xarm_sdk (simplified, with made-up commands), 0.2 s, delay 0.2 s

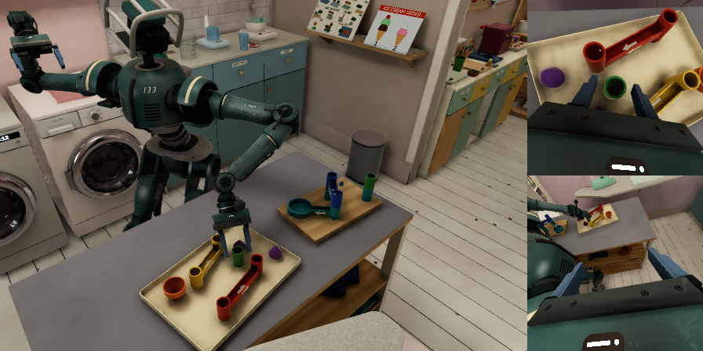R 266 -245 473, 41 73 -55, 89 -46 5, 110. L 400 528 64, 49 44 -75, 67 -74 0, 60. Base. Camera 1092 899 889, -76 -32 -57, -39 92 1
right.set_servo_cartesian([265.8, -245.4, 473.3, 175.0, -56.2, 66.7])
right.set_gripper_position(850)
left.set_servo_cartesian([399.8, 528.1, 64.0, -179.7, -41.2, 41.7])
left.set_gripper_position(467)
base.move(0.0, 0.0, 0.0)

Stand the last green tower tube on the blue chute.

right.set_servo_cartesian([265.7, -245.7, 473.5, 175.0, -56.2, 66.7])
left.set_servo_cartesian([401.8, 530.7, 55.2, -179.8, -41.2, 41.8])
left.set_gripper_position(54)
base.move(0.0, -0.1, 0.0)
